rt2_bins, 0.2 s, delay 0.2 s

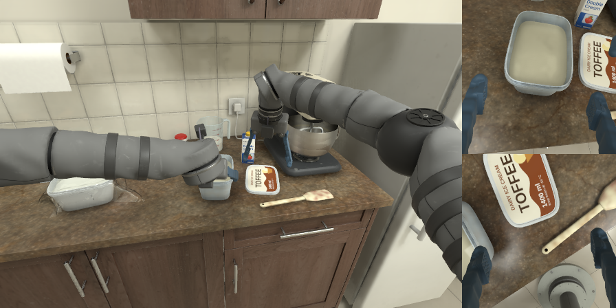R 740 -180 161, 19 -7 -98, -36 -93 0, 124. L 683 -2 148, 75 -8 -65, -11 -99 0, 124. Camera 110 -8 543, 87 -8 -49, -9 -100 0

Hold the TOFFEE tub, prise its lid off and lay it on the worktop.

0 128 128 128 128 128 128 0 128 128 128 128 128 128 0
